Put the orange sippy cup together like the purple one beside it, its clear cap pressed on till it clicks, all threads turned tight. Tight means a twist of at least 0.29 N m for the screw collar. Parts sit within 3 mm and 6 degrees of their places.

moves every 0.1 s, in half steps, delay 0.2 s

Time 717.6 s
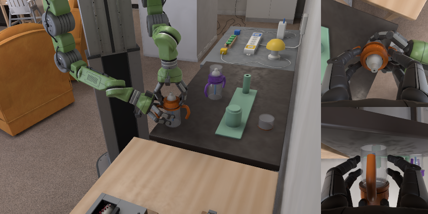C532 R502663493588545485517500598058t519462646i518536646m482536646r482462646e389619551 L503646493500600500401500516063t519540646i518460647m482460646r482540646e492592569

L501498502500476500500
L498500501500450500500
L498500501500422500500
L500498503500402500500
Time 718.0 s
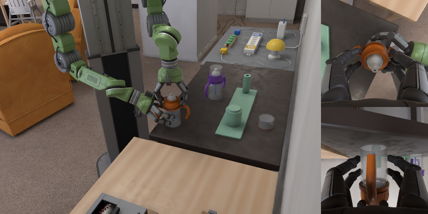C532 R502663493588545485517500598058t519462646i518536646m482536646r482462646e389619551 L504646493500600500400500509068t519542646i518458647m482458646r482542646e493592568

L498498501500394500500
L498500501500392500500
L498500501499392498500
L500500503499392498500
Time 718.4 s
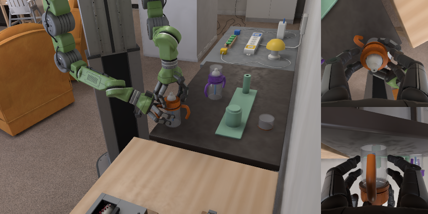C532 R502663493588545485517500598058t519462646i518536646m482536646r482462646e389619551 L503646493500600500417500444068t519542646i518458647m482458646r482542646e493595568

L500498503500392500500
L500498500500392500500
L498500501500392500500
L498500501500392500500
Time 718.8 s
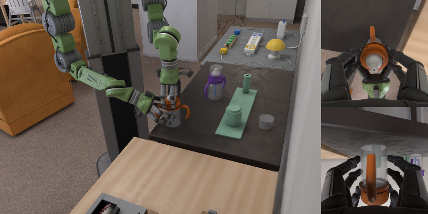C532 R502663493588545485517500598058t519462646i518536646m482536646r482462646e389619551 L503646493500600500484500401068t519542646i518458647m482458646r482542646e493600567

L498498501500394500500
L498498501500392500500
L500500503500392500500
L500500503500392500500
